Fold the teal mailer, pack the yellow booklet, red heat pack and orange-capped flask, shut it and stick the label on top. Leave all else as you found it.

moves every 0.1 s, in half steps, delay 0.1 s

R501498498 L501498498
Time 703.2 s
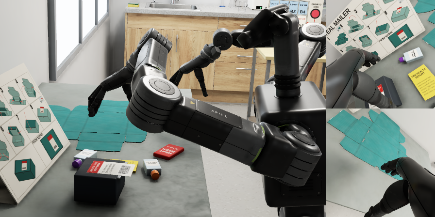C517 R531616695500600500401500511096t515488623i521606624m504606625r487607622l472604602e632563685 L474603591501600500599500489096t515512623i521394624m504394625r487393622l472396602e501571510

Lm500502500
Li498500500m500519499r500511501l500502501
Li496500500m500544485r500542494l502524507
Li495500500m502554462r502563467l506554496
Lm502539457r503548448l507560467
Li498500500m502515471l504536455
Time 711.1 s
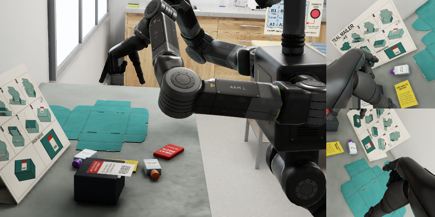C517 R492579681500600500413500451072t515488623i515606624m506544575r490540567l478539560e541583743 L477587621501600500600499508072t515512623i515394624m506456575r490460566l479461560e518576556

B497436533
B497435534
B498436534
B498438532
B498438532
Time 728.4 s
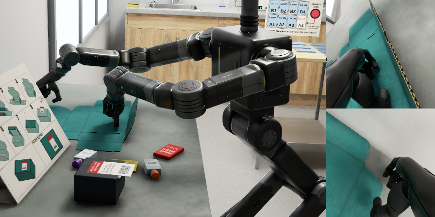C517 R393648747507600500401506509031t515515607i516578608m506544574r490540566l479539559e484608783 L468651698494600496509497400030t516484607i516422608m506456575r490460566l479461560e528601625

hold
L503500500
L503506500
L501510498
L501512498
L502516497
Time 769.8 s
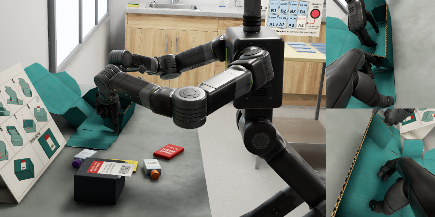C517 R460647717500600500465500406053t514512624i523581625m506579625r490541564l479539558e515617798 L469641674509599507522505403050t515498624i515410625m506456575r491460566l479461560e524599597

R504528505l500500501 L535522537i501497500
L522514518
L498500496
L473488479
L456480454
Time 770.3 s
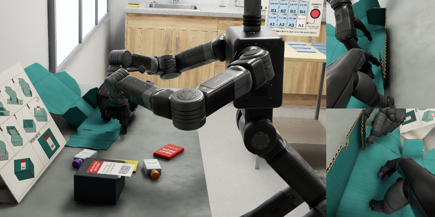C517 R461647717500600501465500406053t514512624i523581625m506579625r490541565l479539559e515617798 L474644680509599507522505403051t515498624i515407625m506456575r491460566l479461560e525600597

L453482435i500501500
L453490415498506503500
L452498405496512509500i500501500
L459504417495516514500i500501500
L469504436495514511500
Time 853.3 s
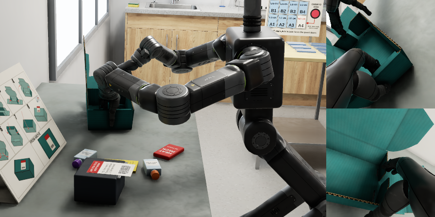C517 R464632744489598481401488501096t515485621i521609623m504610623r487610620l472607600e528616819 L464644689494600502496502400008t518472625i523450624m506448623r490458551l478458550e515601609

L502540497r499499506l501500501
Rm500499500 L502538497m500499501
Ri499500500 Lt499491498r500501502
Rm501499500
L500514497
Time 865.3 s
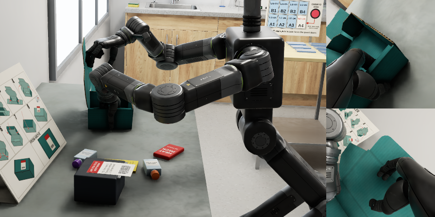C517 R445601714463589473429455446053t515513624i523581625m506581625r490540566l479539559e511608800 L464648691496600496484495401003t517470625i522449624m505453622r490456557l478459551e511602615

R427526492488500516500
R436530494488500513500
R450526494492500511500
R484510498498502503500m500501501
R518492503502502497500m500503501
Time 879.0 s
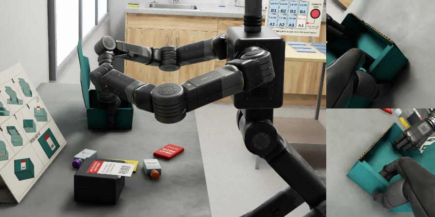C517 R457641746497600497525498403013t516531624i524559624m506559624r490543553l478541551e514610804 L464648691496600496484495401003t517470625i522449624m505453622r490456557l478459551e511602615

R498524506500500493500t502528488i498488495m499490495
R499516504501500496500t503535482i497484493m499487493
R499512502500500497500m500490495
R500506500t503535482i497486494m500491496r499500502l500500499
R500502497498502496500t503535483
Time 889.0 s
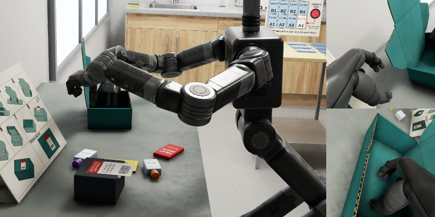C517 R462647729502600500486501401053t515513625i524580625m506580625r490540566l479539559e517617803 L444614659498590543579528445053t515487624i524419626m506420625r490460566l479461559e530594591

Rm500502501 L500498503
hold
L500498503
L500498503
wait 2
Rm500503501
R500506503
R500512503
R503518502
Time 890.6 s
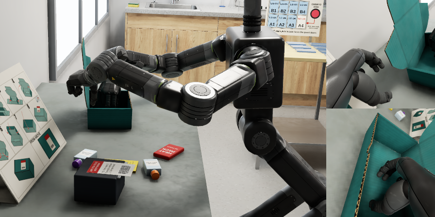C517 R461647729501600500486500401053t515512624i524580625m506580625r490540566l479539559e517617803 L444614660498590543578528445053t515487624i524419626m506420625r490460566l479461559e530594591

Rt501502500
Rm500505502
Ri500502501m500505502 L493498503
R502532504m500506502 L477498505
L456498510
R502534504 L438498522
Rt501503500m500506502 L434500537
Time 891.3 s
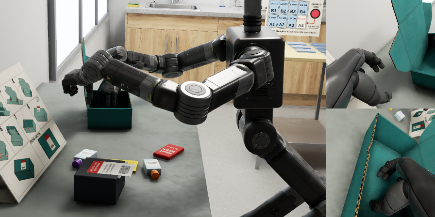C517 R461647729501600499486500401053t515512624i524580626m506580625r490540566l479539559e517617803 L437613661498590543578528445053t515487624i524419626m506420625r490460566l479461559e524595596

Ri499503500 L449502557
L471504572
L484504577e471494534
Rm500507502 L493502571
Rt501503501 L515502548504496501500
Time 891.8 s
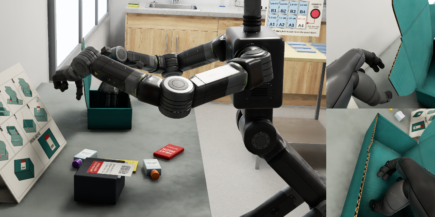C517 R461647729501600499486499401054t515512624i524581625m506580625r490540566l479539559e517617803 L430614677498590543578528445053t515487624i524419626m506420625r490460566l479461559e515594606

L535498523506492502500
Rt501503501 L552498503510488503500
L559498503513484502500
R503532502 L561502511516480502500t501500500
Ri500502500 L557504523520474497500t501500500
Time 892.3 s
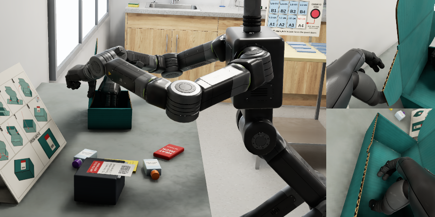C517 R461647729501600500486500401054t515513625i523581625m506581625r490540566l479539559e517617803 L442614681491586549583534457052t513486624i524419626m506420625r490460566l479461559e524596597

L540504536524470487500
Rt501503500m500507503 L525506545526468477500t505501500
L508504540523472475500t506502500
L500502532516480477500t507502501e487504515
Rt501504500m500508503 L496500517508490486500t507502501
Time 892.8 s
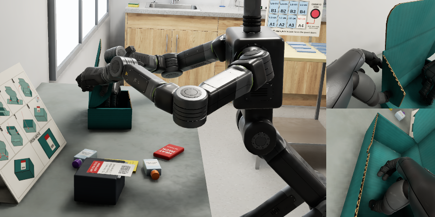C517 R461647729501600500486500401054t515512625i523582625m506580625r490540566l479539559e517617803 L448614689490578562595526483052t513487624i524419626m506420625r490460566l479461559e525598596

Ri501500501 Lt506501500
Ri500499500 Lt505500500
Ri500498500
hold
Ri500498500m500509503 L495500507502496497500t500495500i500505499m500504500
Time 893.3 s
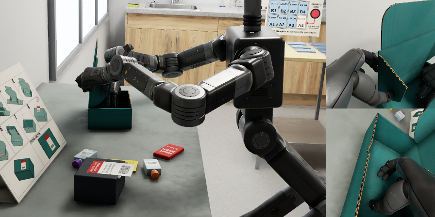C517 R461647729500600500486500401054t515512625i524582626m506580625r490540566l479539559e517617803 L448614690491578562596524484053t516487624i524419626m506420625r490460566l479461559e525597596

L495500511504492491500t499495500i500505500
Rm500509502 L492502514506490487500t499495500i500505500m500504500
Rt501505499 L490502515506488485500t500496500i500505500m500504500
Rm500509502 L490502515506488485500t501496500i500505500m500504501
Rm500509502 L487500515505488486500t501501500i500505500m500504500
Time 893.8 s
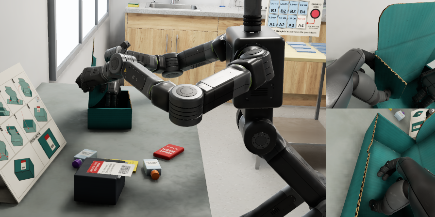C517 R461647729500600499486499401054t515512624i524581625m506580625r490540566l479539559e517617803 L447614692493575565599515492040t513482624i524428625m506427625r490460566l479461559e522598599

L485498514505488486500t502502500i500505500m500505500
Rt500505500i500498499 L484496513505488486500i500505500m500505500
L481496513506488485500i500505500m500505500
R503532502t500505501m500509503 L477496511508488486500i500505500m500505500
Ri500501501m500509503 L477498511506490487500i500505500m500505500
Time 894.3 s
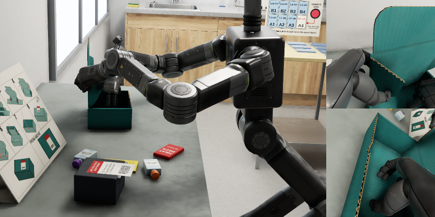C517 R461647729500600499486500401053t515513624i524579625m506581625r490540566l479539559e517617803 L443613695496573569600504502035t513485624i524436626m506434625r490460566l479461559e518598603

L476498510505490486500i500506500m500505500
L477500511504492488500i500506500m500505500
L480500508504492488500i500506500m500505500
L481502506503494490500i500506500m500505500
L482500504501494491500i500506500m500505500
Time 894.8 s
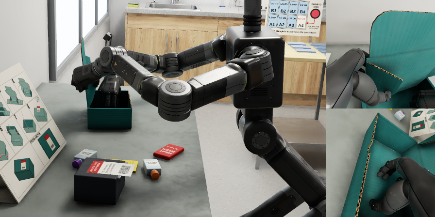C517 R461647729501600500486500401053t515513625i524580626m506581625r490540566l479539559e517617803 L439613697499570571599493509027t513486624i524444626m506442625r490460566l479461559e515597608

Ri500501500 L487500505500496493500i500501499m500505500
L490500507499496494500m500505500
L493502507t502486499i499507498m500503498
Rt500504500 Lt503471494i497514495m499509494r500499498l500499498
Lt505459487i495520491m498515490r500500497l501500497
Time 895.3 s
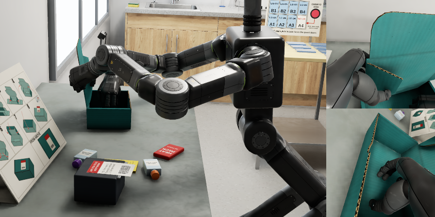C517 R461647729501600500485500401053t515513625i523580625m506581625r490540566l479539559e517617803 L437613697499570571599489512010t515475623i524450625m506449623r490460564l478461558e513597610

R503532502502500497500i501501500 Lt504467487i494519490m498515490r500500497l501499497
Lt503470487i494520490m498516491r500500497l501499498
Rt500503500 Lt504469487i494521490m498516492l501499498
Li493520490r500500497l500500498
Lt504467486r500499497l500500498
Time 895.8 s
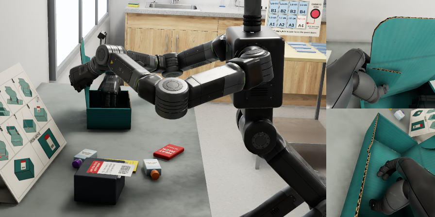C517 R461647729500600500485500401053t515513625i524581625m506581625r490540566l479539559e517617803 L437613697499570571599489511003t514472623i523455624m506454623r490459560l479460554e513597610

L498502503t504465485i494517491m499513492l500500498
L499502502t503474491i496511494m499509494r500500499
L501502498t501492498i499503498m500503498r500501501l500500501
Ri500501500 L502502494t500501500i500499500m500499500
L506502485t500502500m500499500
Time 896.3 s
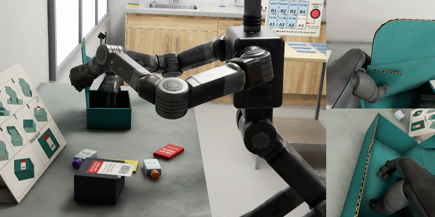C517 R461647729500600500485500401053t515513624i524581625m506581625r490540566l479539559e517617803 L437613697499570571599489511004t514473623i523454624m506454623r490460559l478460553e513597610

Rt500502500 L509500474t500502500i500499501m500499500
Rm501508503 L509496463t500501500i500498501m500498500
Ri499500500 L510492455t500503500i500493501m500492500r500500502l501500501e522490466
L510490448t501507500i500481500m500482500l501501502e527488463
Rt499502500i500499500m500508503 L511486444t502508500i501473499m500479500r500500502l501502503
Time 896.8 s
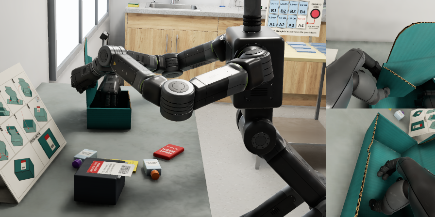C517 R461647729500600500485500401054t516513624i523582625m507581625r490540566l479539559e517617803 L440612688499570571599490511022t514480624i523444626m506442624r490460561l479460555e518596602

Rt499502500 L512484435t501505500i500484499m500487501r500500502
L514486432t500499500i500496500r500500502l500500502
L513488440t500496501m500500501r500500502
L507490459t500494500r500500502l500500501
L502494480t500495500r500500502l500500502
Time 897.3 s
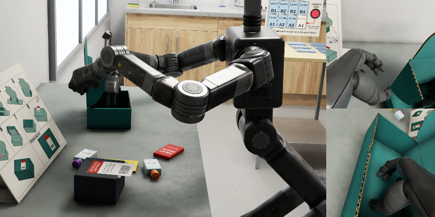C517 R461647729500600499485499401053t515513624i524581625m506581625r490540566l479539559e517617803 L443609674499570571599490511037t515481624i524429625m506430625r490460564l479461558e526594594

Lt500495500r500500502
Lt500497500
L497500500
hold
Rm501509502
hold
L496502499
hold
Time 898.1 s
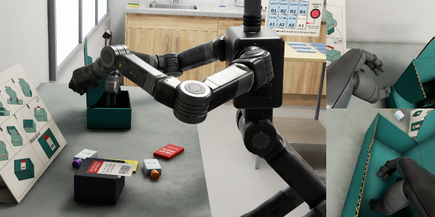C517 R461647729500600500485500401053t515513624i524581625m506581625r490540566l479539559e517617803 L443609673499570571599490511032t515477624i524430625m506430625r490460566l479461560e527594593

hold
hold
R505516503m500508503 L519502504492504501500t500504500i500496500m500496500
R505496503 L545500505482512504500t500509500i500491500m500491500
R503462502501500496500t499502501 L579498510469520510500t500510500i500491500m500490500
R503428502500502497500t500499500m501506502 L604498513461528514500i500494500
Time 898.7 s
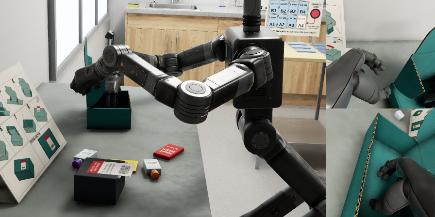C517 R461647729501600500485500401052t515514624i524581625m506582626r490540566l479539559e517617803 L447609673501574567599491509040t515481624i524425625m506425625r490460566l479461560e528593592

R502404511497506498500m500497499 L615500521455532515500e518472481
R500406527495510497500m500493498 L610504529454532514500e502470494
R492420553493520493500m500493498 L586514552452534512500
R483430576490530490500 L560524575452536512500
R471446595484534488500 L533530595455540512500
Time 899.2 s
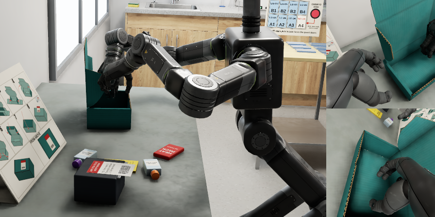C517 R460626736505600496476497403053t515514624i524581625m507581626r490540566l479539559e516608808 L472612679504595532598502482053t515487624i524419625m506419625r490460566l479461560e526587593

R461456603475534490500 L512534604457542511500
R456468604473532490500e531492542 L488536607466548510500
R451472603470532491500 L468538603475552507500
R450474602470532491500 L455550584485542504500
R445476594471532492500 L453566560493530503500
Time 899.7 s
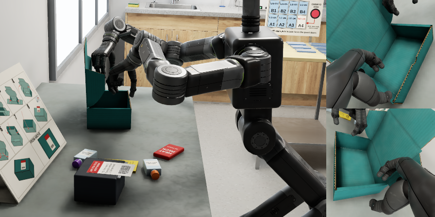C517 R451617757510596475451483414052t515513624i524581625m507580626r490540566l479539559e521606817 L472620701502600503586500449053t515487624i524419625m506419625r490460566l479461560e511586611

R433482570478524497500 L464576533e486534537
R422488540485516497500 L478578514502506501500
R429496511494508498500 L492574501502500501500
R443500494 L498570496
R468502490 L502556497
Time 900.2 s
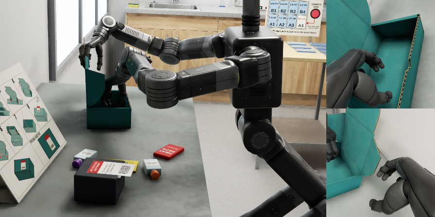C517 R433614772508590457436472429052t515513624i524581625m507580626r490540566l479539559e515601810 L464639710502600499578498438053t515487624i524419625m506419625r490460566l479461560e507596620

L503540500
L503520500
L503508500
hold
hold
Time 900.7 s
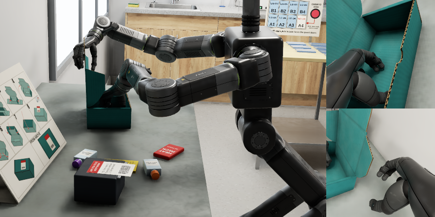C517 R430614771508590458436472429052t515513624i524581625m507580626r490540566l479539559e514600809 L464646710501600499579498438053t515487624i524419625m506419625r490460566l479461560e508599620

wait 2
R504496498
R506496499 L505496496
R506496499
R506496499 L505496496
hold
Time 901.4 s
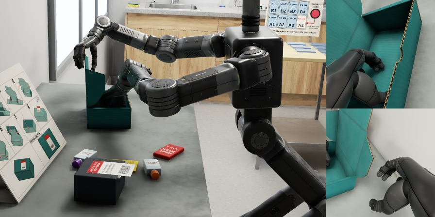C517 R431614771508590458436472429052t515513624i524581625m507580626r490540566l479539559e514600809 L464646709502600499579498438053t515487624i524419625m506419625r490460566l479461560e508599619

hold
hold
L501500498
L501506498
L503510500
L503514500
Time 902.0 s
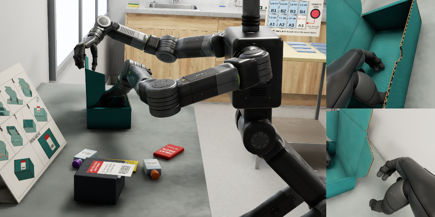C517 R431614771508590458436472429052t515513624i524581625m507580626r490540566l479539559e514600809 L464647709501600500579499438053t515487624i524420625m506419625r490460566l479461560e508600619

L504516498
L504520498
L504524498
hold
Li500498501
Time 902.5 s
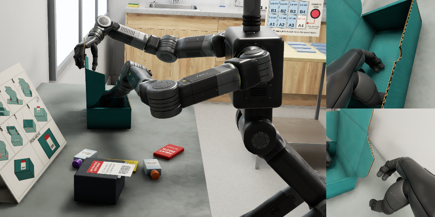C517 R431614771508590458436472429052t515513624i524581625m507580626r490540566l479539559e514600809 L464647710500600501579500438053t515488624i523421625m506421625r490460566l479461560e509601620

L505524496
Lt500498500i500497500m501497501
Li501496500
Re499506494 L505528496
Re494516484 L505530496t500498501i501496501
Re490524473
Re489526467 L505532496i501495501m500497502
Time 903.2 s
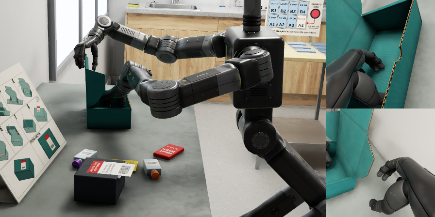C517 R431614771508590458436472429052t515513624i524581625m507580626r490540566l479539559e513601808 L464647710500600501579500438053t515488624i524421625m506420625r490460566l479461560e509601620

R498500499500500500500e488524465 Lt500498501
Re487520464
Re486518461 Li501494500
Re485514460 Lt500497500
Re486510458 Lm500496501
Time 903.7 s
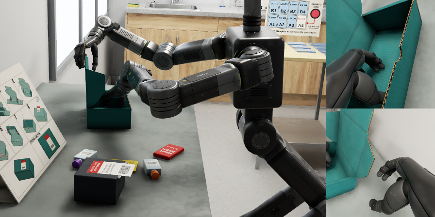C517 R431614771507590457436472429052t515513624i524581625m507580626r490540566l479539559e510607797 L464647710500600500579500438053t515488625i524419626m506420625r490460566l479461560e508601620

Re486506458 Li500497500
Re486502458 Lm501496501
Re486500458
Re486496458 Lt501497500i500498500
Re486492458 Li499499500
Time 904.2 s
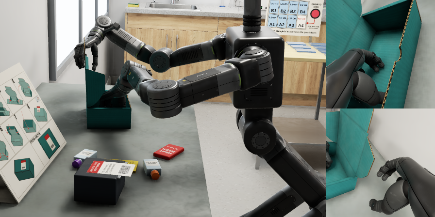C517 R431614771507590457436472429052t515513624i524581625m507580626r490540566l479539559e507608789 L464647710500600500579500438054t515488625i524417625m506420625r490460566l479461560e508600620

Re486488458 Lm501496502
R498498499e486486461 Lt501497500i499500500
R491498496e487480474 Lm501495502
R474496491502498501500 Lt501496499
R464494489500496503500 Li499501500
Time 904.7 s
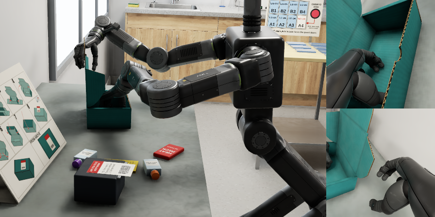C517 R430614770508590457436472429052t515513624i524581625m507580626r490540566l479539559e503604780 L464647710500600500579500438055t515488624i524417625m506420625r490460566l479461560e508601620

R465496487
R469496488500498503500 Lt501495500i499502500
R473496486 Lm501494502
R474496489500498503500
R473498490 Lt501494501i500503500
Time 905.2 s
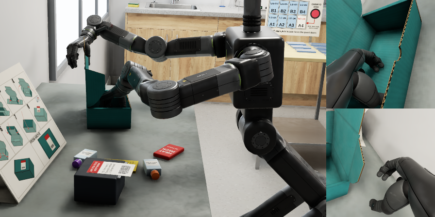C517 R423613767507590458438471427052t515513624i524581625m507580626r490540566l479539559e502594782 L464647710500600501579501438055t515488624i524417625m506420625r490460566l479461560e509601620

R477498488e502394538
R484498474502498501500e500438510 Lm501493502
R493500458e493524468
R497504446e489578440 Li499503500
R503504434 Lt501494500
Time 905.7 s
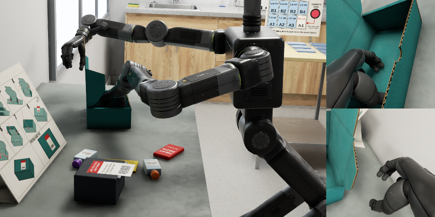C517 R419613761507591459440471426052t515513624i524581625m507580626r490540566l479539559e501586781 L464647710500600500579500438054t515488624i524418625m506420625r490460566l479461560e508601620

R513502430497500500500 Li499504500
R527502448494502501500
R539500473492506504500e520596458 Li500504501
R551502497489510505500e530604475 Lt501493501
R559502507485514504500e538604485 Lm500492502
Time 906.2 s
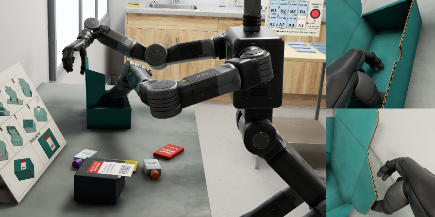C517 R425613749504589455438467429052t515513624i524581625m507580626r490540566l479539559e504609769 L464647710500600501579500438054t515488624i523419626m507419625r490460566l479461560e509601620

R563504505480520500500e544600487 Lt500493500i500504500m500493502
R558506495479524495500e548592485
R548508480478528482500e545576488
R535508468479530470500t504499500e539558493
R519504467483526468500t506498501e526536501
